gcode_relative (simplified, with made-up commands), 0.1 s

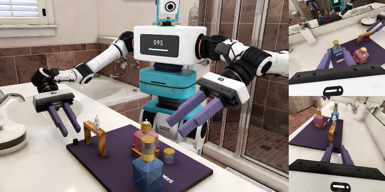R 651 -34 951, 23 82 -52, 96 -26 0, 33. L 633 332 1056, 68 -48 -55, -57 -82 0, 46. Base. Camera 1109 541 1295, -80 -51 -31, -54 84 1

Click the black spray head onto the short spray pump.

T1 G91 G1 X0.8 Y5.3 Z-5.5
